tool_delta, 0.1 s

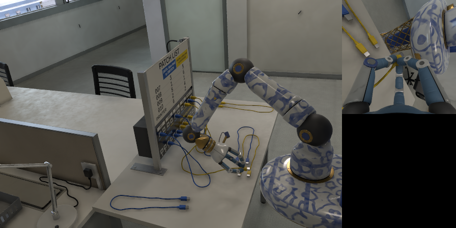R 198 844 1052, 78 59 -21, 6 -40 -91, 5, tips 0 -14 145, 3 2 141, -12 8 145. Base. Camera 938, -6 47 88, 99 12 0

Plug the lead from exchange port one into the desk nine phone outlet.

R514480476517520483495t499520487i493497496m521478480 B500500500
